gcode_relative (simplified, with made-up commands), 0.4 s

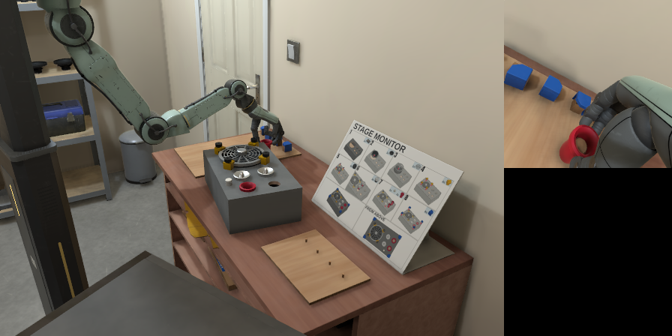R 719 -138 75, 0 0 -100, 89 -47 0, 41, tips 20 26 148, 31 86 150, 8 87 149, -13 49 71. Base. Camera -373 -1303 747, 59 68 -45, 75 -66 -2

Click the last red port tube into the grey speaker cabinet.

G91 G1 X-4.9 Y-5.4 Z65.4 A-0.3 B-0.1 C-0.2 S26.2
M100 (ring) 0.0 0.9 -2.5
